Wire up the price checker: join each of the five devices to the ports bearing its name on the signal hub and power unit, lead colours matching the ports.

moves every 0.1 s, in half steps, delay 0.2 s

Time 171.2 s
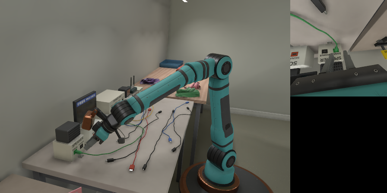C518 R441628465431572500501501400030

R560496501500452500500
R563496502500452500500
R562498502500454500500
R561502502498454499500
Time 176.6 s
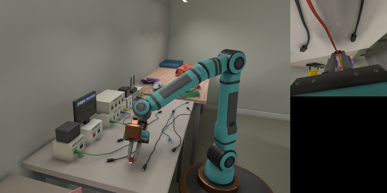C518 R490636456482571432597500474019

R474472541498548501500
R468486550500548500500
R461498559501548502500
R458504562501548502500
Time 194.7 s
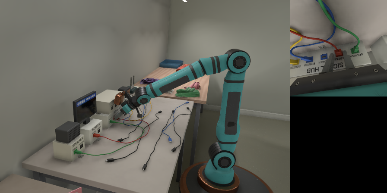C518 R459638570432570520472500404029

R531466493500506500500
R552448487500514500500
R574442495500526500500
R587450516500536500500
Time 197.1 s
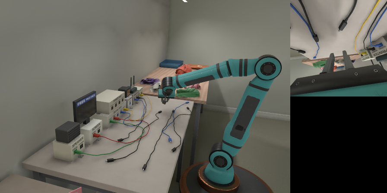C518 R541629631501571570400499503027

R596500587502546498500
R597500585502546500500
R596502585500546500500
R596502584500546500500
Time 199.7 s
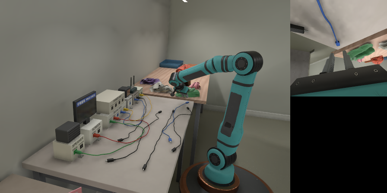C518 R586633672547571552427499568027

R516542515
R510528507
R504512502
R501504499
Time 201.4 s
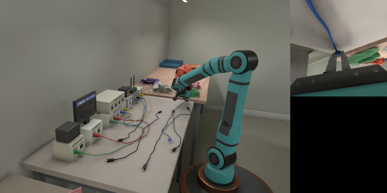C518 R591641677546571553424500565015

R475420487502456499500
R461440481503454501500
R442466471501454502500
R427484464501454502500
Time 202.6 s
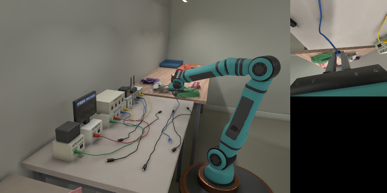C518 R558625662496571571400501493015

R409510453500454502500
R406510454500454502500
R406512453499454502500
R406512454499454502500
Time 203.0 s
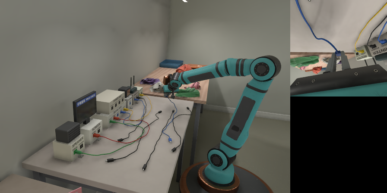C518 R542627654476570567406501466015

R407510453499456502500
R407510453500456500500
R407510452500454500500
R408512452499454502500
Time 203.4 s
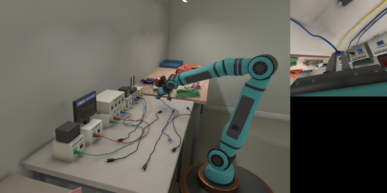C518 R525629646459570558419501442015

R409512452499454501500
R410512454499454501500
R410514459498454501500
R411516467498456501500
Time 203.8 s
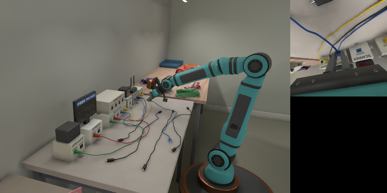C518 R509631638445570545438501422015

R419522481498460501500
R429524496498464501500
R439524507498472501500
R448518510498480501500
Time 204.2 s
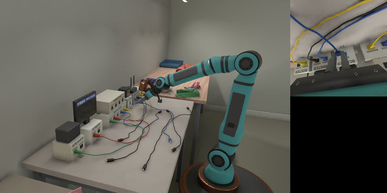C518 R494635633435571529460501408015

R460510508
R475504506
R486498502
hold
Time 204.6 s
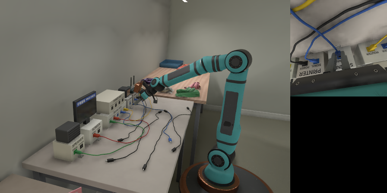C518 R485638634433571521470500404015

hold
R502498499
hold
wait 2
R500498500
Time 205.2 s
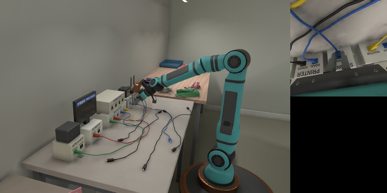C518 R484638635432571521470500404015

R498496501
R496496501
R492496502
R490498503
R489498504
R489498504
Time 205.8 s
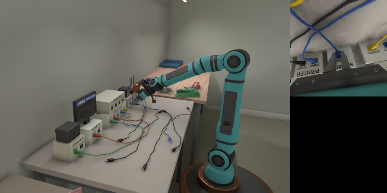C518 R483638635432571521470500404015

R489498504
R487498504
R485498505
R481498506
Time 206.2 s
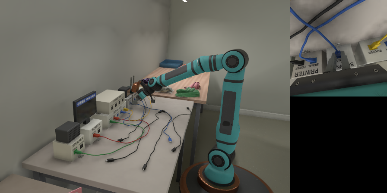C518 R481638636433571521471500404015

R479498506
R477498507
R479498506
R501498498501500502500
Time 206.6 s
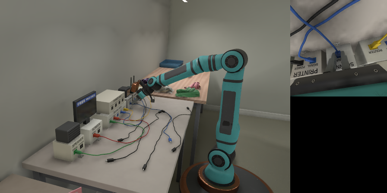C518 R480638636434572520471500404015

hold
hold
R499498498501500502500
hold
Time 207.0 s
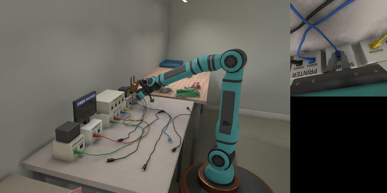C518 R480638636433572520471500404015

hold
R500498500501500504500
R502498499
hold
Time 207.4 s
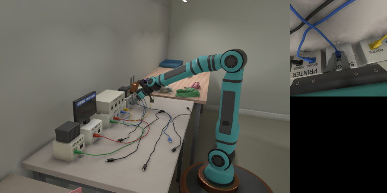C518 R480638636433572520471500404015

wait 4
R504496499
hold
hold
R506496498500500500511
hold
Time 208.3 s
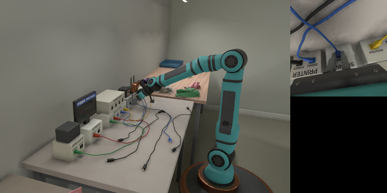C518 R480638636432570521471500404015

hold
hold
R504494499
R511484497
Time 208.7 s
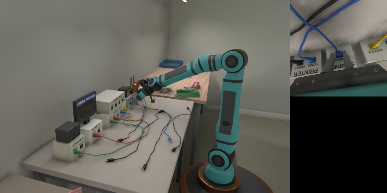C518 R481638636432570521471500404026

R528466489500492500500
R547448483502482499500
R560444470500472500500
R563452455500464500500
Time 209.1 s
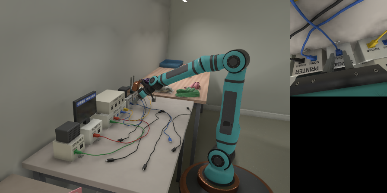C518 R483635635432571519473500404026

R559468439500458500500
R551482425500454500500
R547492416500454498500
R545498409500454500500
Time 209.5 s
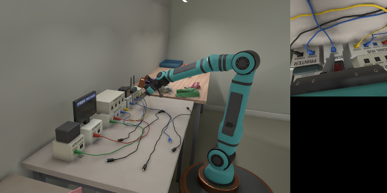C518 R494627627429571504495500400026

R545500406498454500500
R544502403498454500500
R543502404498454498500
R542502404499454498500
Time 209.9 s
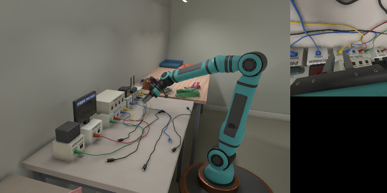C518 R502627611431570484523501403026

R543502405498454499500
R545502404498454499500
R544500404500454500500
R546502404500454500500
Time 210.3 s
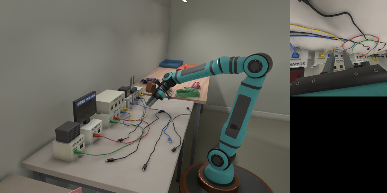C518 R509627595438571466548500412026

R545502404498454499500
R545502405498454499500
R544502405499454499500
R545502405499454499500
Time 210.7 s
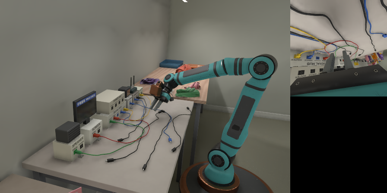C518 R517628578450571451570501429026

R546502405499454498500
R546500406499454498500
R545502405499454498500
R545502405499454498500
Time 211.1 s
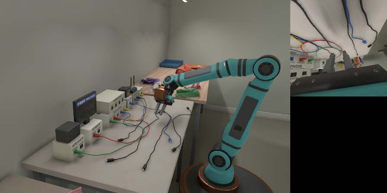C518 R524628561465571439587500451026

R546502406499454498500
R546502407500454500500
R543500414500458500500
R537500423500462500500
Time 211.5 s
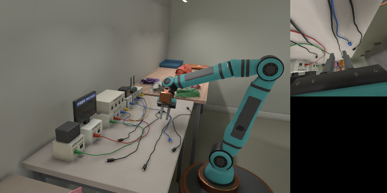C518 R532628545484571432597500477026

R530500439500470498500
R523500458498480498500
R513500474498488500500
hold
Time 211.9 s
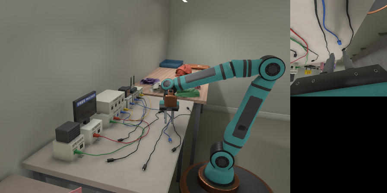C518 R538629532499571430600500498026

R502500494500498500500
hold
R502498500
hold
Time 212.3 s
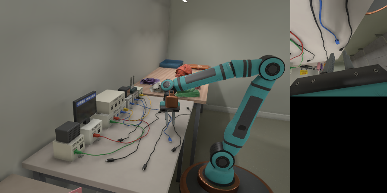C518 R539629530502571429600500502026

R502504494
R502516484
R503534470
R501556454
R503566450
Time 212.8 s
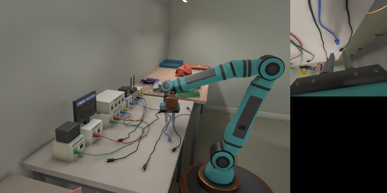C518 R539631528502571429600500502026

R503566456
R503554470
R502538482
R500522490
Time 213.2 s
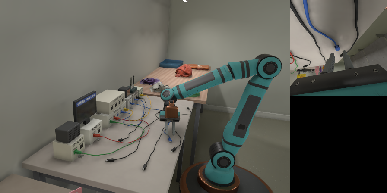C518 R539642521502571429600499502026

hold
R502502498
hold
hold
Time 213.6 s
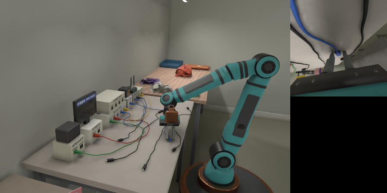C518 R539646519502571429600500502026

R502498500500500500474
hold
hold
hold
R502492500
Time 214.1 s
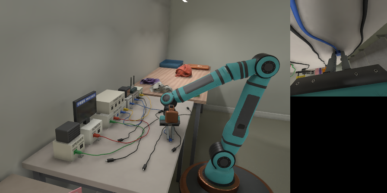C518 R539646519502571429600500502015

R502482500
R500460502500506500500
R500436502500514500500
R500418504500526500500
R498410506500536502500
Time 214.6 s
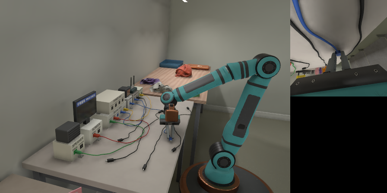C518 R539644519501571429600499501015

R493416512500542502500
R482430520500544502500
R471452530500544500500
R458474539500544500500
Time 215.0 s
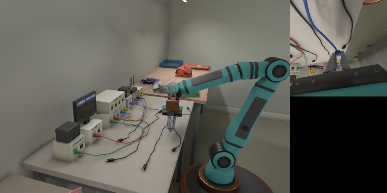C518 R539629520488571431598500482015

R447490549500546500500
R439502557501546502500
R436510560501546502500
R435514563501546502500
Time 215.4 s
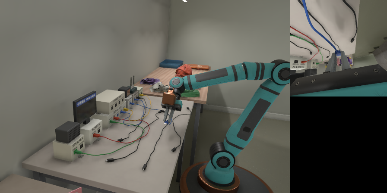C518 R532623527470571436590499456015

R434514564501544502500
R434514564501544502500
R433514563501546501500
R433514563501546501500
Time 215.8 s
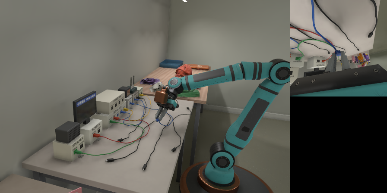C518 R520625538453571447574499433015

R433514564502546501500
R435514564502546501500
R436514564502546501500
R436514563502544501500
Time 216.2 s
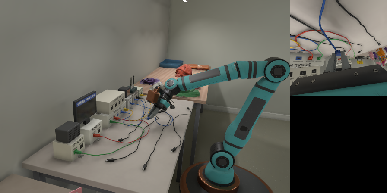C518 R508628549440571462554499416015

R436512563502544501500
R436512564502546501500
R435512564502546501500
R435514563502546500500
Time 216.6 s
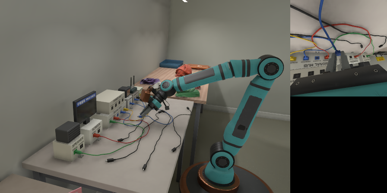C518 R497630561432571479529499404015

R435516559502544500500
R435518555502544500500
R437522547502542500500
R442524535500538500500
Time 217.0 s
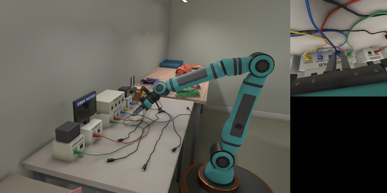C518 R485633572430571499501500400015

R445522525500530502500
R449518519500524502500
R456514514500516502500
R468504511
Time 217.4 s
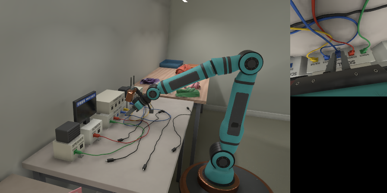C518 R474637579431571515478500402015

R483500505
R494498502
hold
hold
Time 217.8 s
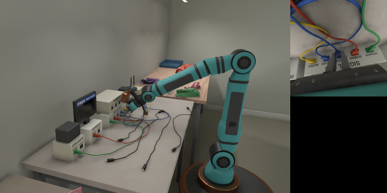C518 R468639581432571520471500404015

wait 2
R499496502
R494496502
R492498502
R490498503
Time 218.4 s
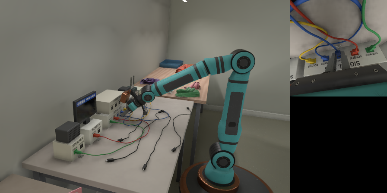C518 R467639581432571520471500404015

R490496503
R489496503
R489498503
R487498504
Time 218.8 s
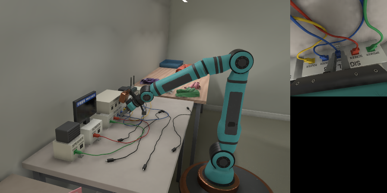C518 R465639582432571520471500404015

R485498507
R483498507
R480498508
R477498507
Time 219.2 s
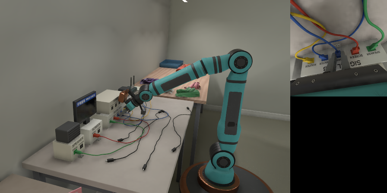C518 R464639582433572520471500404015

R479498506
R502498499500500500500
R502498499501500504500
hold
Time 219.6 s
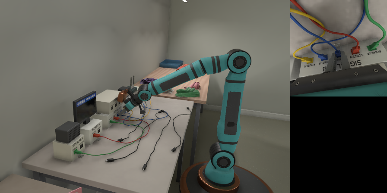C518 R463639582434572520471500404015

hold
hold
hold
hold
